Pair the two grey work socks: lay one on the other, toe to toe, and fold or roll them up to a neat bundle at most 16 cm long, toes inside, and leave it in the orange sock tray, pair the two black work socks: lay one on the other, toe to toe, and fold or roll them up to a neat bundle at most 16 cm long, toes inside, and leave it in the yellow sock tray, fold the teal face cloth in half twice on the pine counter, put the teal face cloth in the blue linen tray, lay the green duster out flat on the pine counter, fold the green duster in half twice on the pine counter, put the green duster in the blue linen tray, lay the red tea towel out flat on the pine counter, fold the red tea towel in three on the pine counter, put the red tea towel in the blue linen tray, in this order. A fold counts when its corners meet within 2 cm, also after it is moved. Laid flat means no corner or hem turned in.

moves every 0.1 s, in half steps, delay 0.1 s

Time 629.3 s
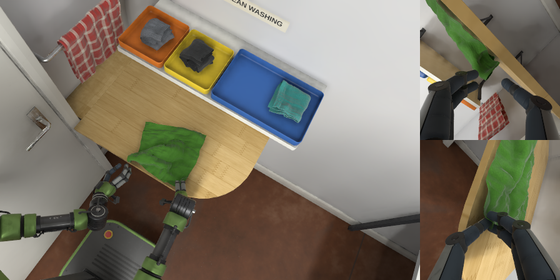C569 R509815318493567574493425566000t500494645i512504647m488501646e478756209 L448811333548515587427562529040t500529646i512472647m488472647e359753264

hold
L499498502500502503500t500495500i500504500m500505500
L497498503502506504500i500505500
L496500502504512508500t500498500i500501500m500502500
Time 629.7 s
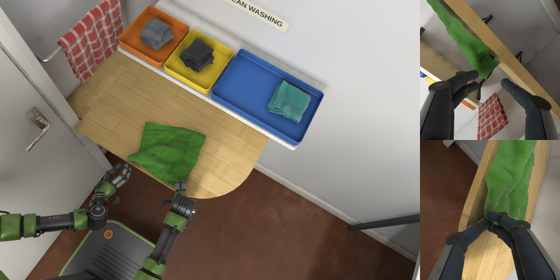C569 R509815318493567574493425566000t500494645i512504647m488501646e478756209 L448811333548516586427562529036t500527646i512474647m488474647e359753264

L495500503504518511500t500493498i500505499m500505499
L495500503507522513500t500499500i500502500m500501500
L493500505507524516500
L492500506509526518500
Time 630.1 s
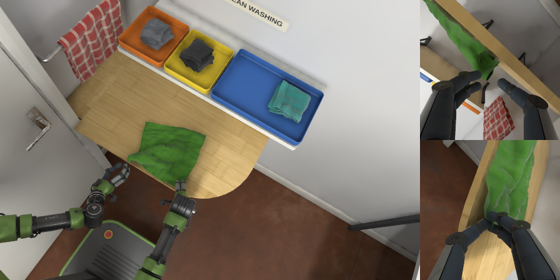C569 R509815318493567574493425566000t500494645i512504647m488501646e478756209 L448811334555517582427557537028t500522645i512477646m488478646e357752262

L494500508508528519500
L492500506508528519500
L492500506508528519500
L494500508509528518500
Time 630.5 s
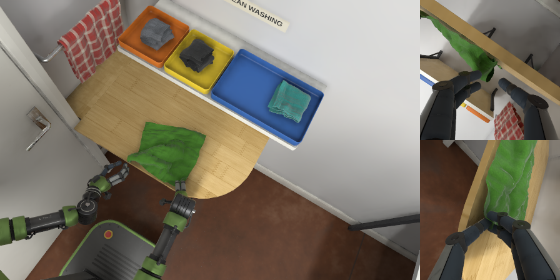C569 R509815318493567574493425566000t500494645i512504647m488501646e478756209 L447811335564520574428548550029t500524646i512477646m488477647e354751258

L494500508509528518500
L494500508509528518500
L494500508509528518500
L492500506508528519500
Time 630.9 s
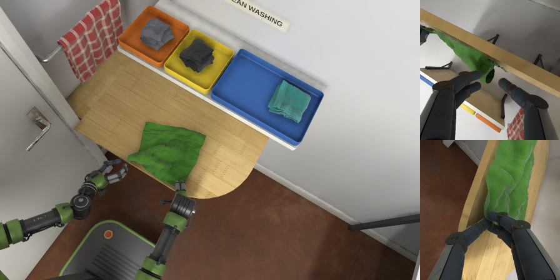C569 R509815318493567574493425566000t500494645i512504647m488501646e478756209 L446811336573523565432538563029t500524646i512477646m488477647e353750252

L492500506508528519500
L495500506507526516500
L495498506507524513500
L496500505506520512500
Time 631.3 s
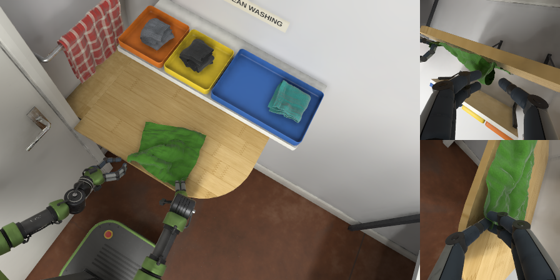C569 R509815318493567574493425566000t500494645i512504647m488501646e478756209 L446812337579528554439529574029t500524646i512477646m488477647e356749245

L497498503504514508500
L499500502503508505500
hold
L498500499502502501500
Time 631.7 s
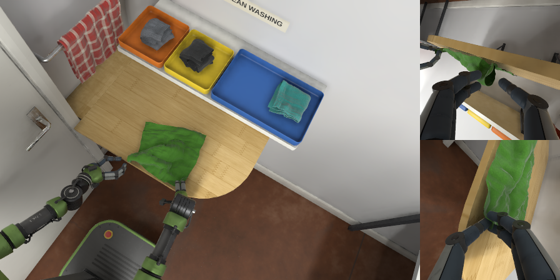C569 R509815318493567574493425566000t500494645i512504647m488501646e478756209 L445812338582531549444524579029t500524646i512477646m488477647e359749241

L498498499
hold
hold
L499494502496496499500
L496488502493492497500
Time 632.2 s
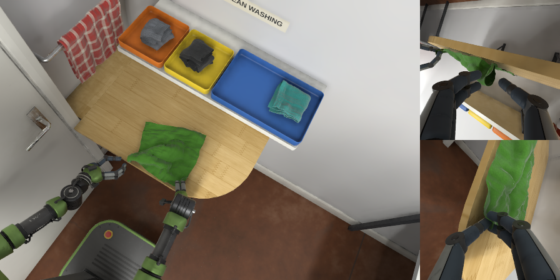C569 R509815318493567574493425566000t500494645i512504647m488501646e478756209 L445812338582531548444524579029t500524646i512477646m488477647e359749241

L493478505487486494500
L489468507482480493500
L490462510476474491500
L490458512473468489500
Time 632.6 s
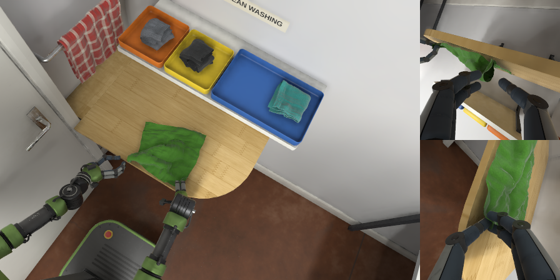C569 R509815318493567574493425566000t500494645i512504647m488501646e478756209 L444808339579532553439531573029t500524646i512477646m488477647e357748241

L493456515470466486500
L495458516469464488500
L498462519469466488500
R500500497499500502500 L501466521469466488500
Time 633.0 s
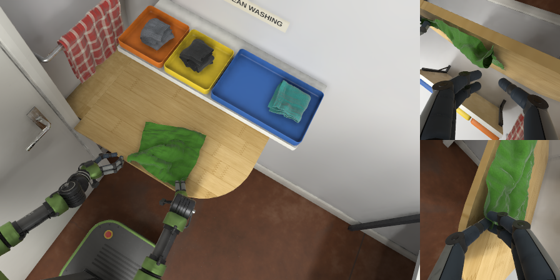C569 R509815318493567574493425566000t500494645i512504647m488501646e478756209 L443803342572535560431544557029t500524646i512477646m488477647e355748242

L504470521469466488500
L506476521469464488500
L509482520469464488500
L512490523469464488500
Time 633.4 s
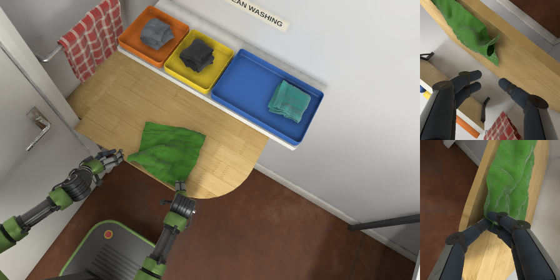C569 R509816318492567574494426567000t500494645i512504647m488501646e478756209 L443798346561542567425558532029t500524646i512477646m488477647e359750247

L517494527470466486500
L522496530470466486500
L525496536469466488500
L528496541469464488500
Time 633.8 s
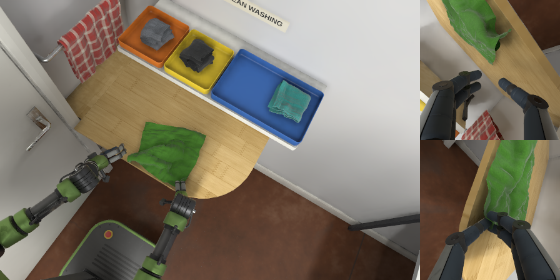C569 R509816318492567574494426567000t500494645i512504647m488501646e478756209 L445797350551549570426567507029t500524646i512477646m488477647e367754253

L532496549469464488500
L536498555469464488500
L539498557469464488500
R498498499 L540496561469466488500
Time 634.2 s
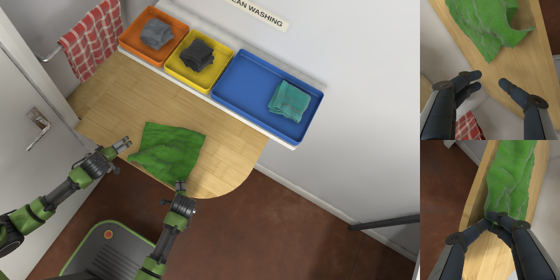C569 R509816318492567574494426567000t500494645i512504647m488501646e478756209 L449797357543557571431571485029t500524646i512477646m488477647e375756261

L542496562469464488500
L544496564470466486500
L542500565469464488500
L544506567469466488500
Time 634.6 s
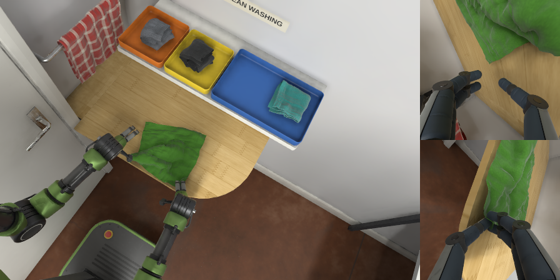C569 R509815318492567574494426567000t500494645i512504647m488501646e478756209 L457797368533566567443570458029t500524646i512477646m488477647e391756277

L549516570469466488500
L552528573470466486500
L553536571472468487500
L549538566476472488500
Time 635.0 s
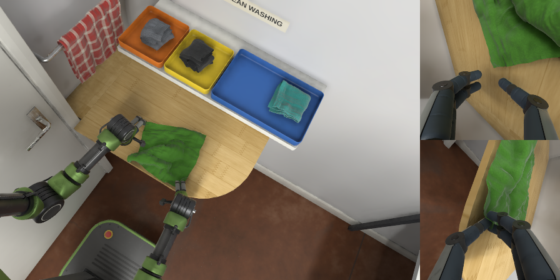C569 R509815318492567574494426567000t500494645i512504647m488501646e478756209 L463800377526574562455566440029t500524646i512477646m488477647e400753288

L541532554479478491500
L531524541485482493500
L518514525
hold
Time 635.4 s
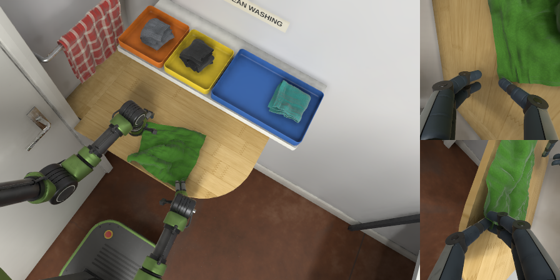C569 R509816318492567574494426567000t500494645i512504647m488501646e478756209 L471806388522580555469560426029t500524646i512477646m488477647e411747302

L503502503498498499500
hold
hold
hold
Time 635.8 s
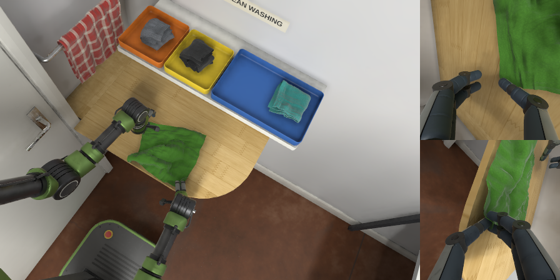C569 R509815318492567574494426567000t500494645i512504647m488501646e478756209 L471807388521581555470559425029t500524646i512477646m488477647e411746303

L500508503497500500500
L501516506496500502500
L502524507493500502500
L502526507492500504500
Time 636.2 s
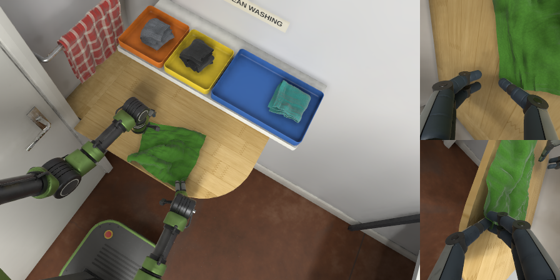C569 R509815318492567574494426567000t500494645i512504647m488501646e478756209 L472809389521582553470557424029t500524646i512477646m488477647e412745305

L502526507492500504500
L502528504492500504500
L500528503
L500526500
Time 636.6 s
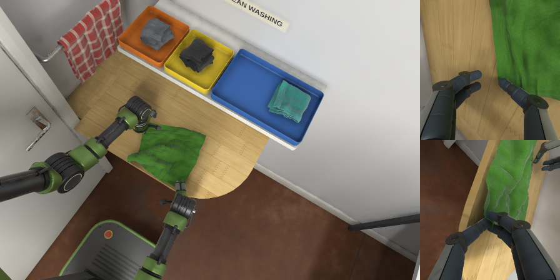C569 R509815318492567574494426567000t500494645i512504647m488501646e478756209 L472813390519585550469553421029t500524646i512477646m488477647e415743309

L498518499
hold
hold
hold
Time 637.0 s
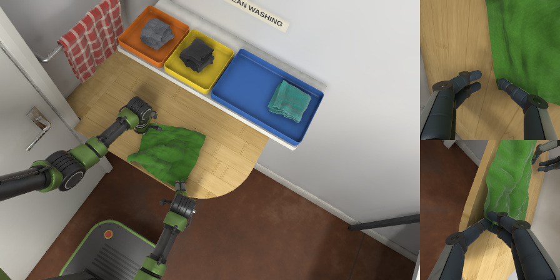C569 R509815318492567574494426567000t500494645i512504647m488501646e478756209 L472815390519585549469553421028t500523645i512477646m488477647e415742309

L498502499t500502500
hold
Lt500503501
L498500499
Re500510500 Le500512500
R500496500e500520500 L498500499t500504501e498522499
Re500532500 L498500499e497534497
Re500540500 Le495542496
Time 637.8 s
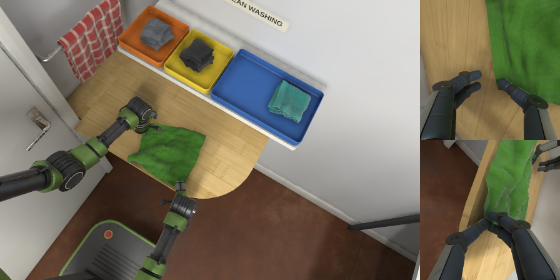C569 R509815318492567574494426567000t500494645i512504647m488501646e478759209 L472816390519585549469553421028t500523645i512477646m488477647e415745309

Re500546500 Lt500504501e495550496
R498498499e500552500 Le497554497
Re500554500 Lt500505501e497556497
Re500556503 Le498556499
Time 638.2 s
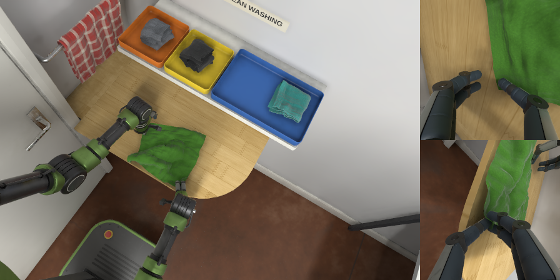C569 R509815318493567574494426567000t500494645i512504647m488501646e478766209 L472815390519585549469553421029t500523645i512477646m488477647e414753308

Re502556504 Le498556499
Re503554505 Le500552500
Re503548505 Le502548501
R498500499e503540505 Le502540501
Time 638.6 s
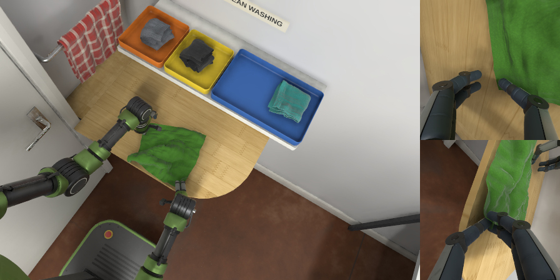C569 R509815318492567574494426567000t500494645i512504647m488501646e478775209 L472815390519585549469553421029t500524645i512477646m488477647e414761308

Re503532505 L498502499t500505502e502530501
Le502520501
hold
hold
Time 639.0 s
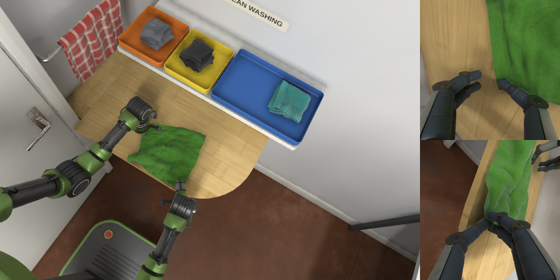C569 R509815318492567574494426567000t500494645i512504647m488501646e478779210 L472815390519585549469553421030t500524646i512477646m488477647e415765308

R500500500
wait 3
L498508499t500504501
L500510500
L500510503500504500500
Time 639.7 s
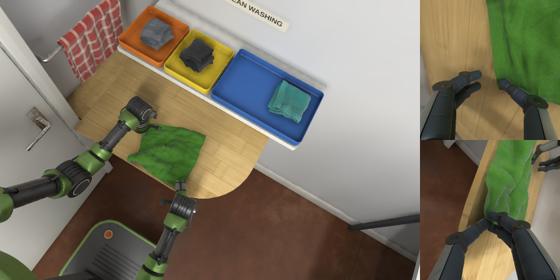C569 R509815318492567574494426567000t500494645i512504647m488501646e479779210 L472815390519585549469553421029t500524646i512477646m488477647e415765309

L502510507501506498500t500505501
L504508511501508498500
L504508514501510498500t500506501
L505508517501510498500t500507501
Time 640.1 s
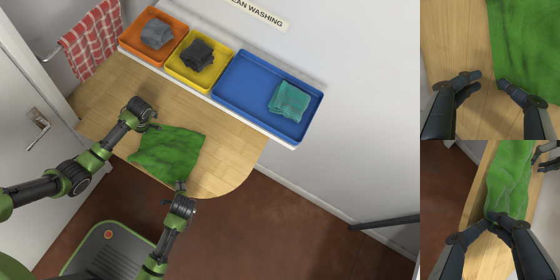C569 R509815318492567574494426567000t500494645i512504647m488501646e479779210 L473816392521585549466553422028t500523645i512477646m488477647e415764310

L506508518500510500500
L505506519500512500500
L506506521500512500500t500507502
L507506523503512500500t500507502
